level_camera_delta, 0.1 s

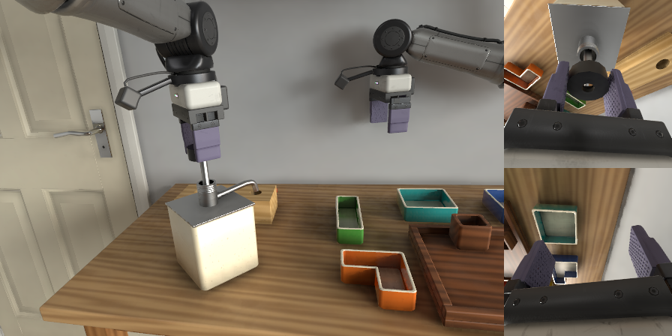R 287 178 748, 0 100 0, -2 0 100, 94. L -92 143 522, 0 100 0, -45 0 89, 45. Base. Camera 361, -3 33 94, 100 8 0

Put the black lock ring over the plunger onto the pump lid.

R500500500 L501505500500500500489 B500500500
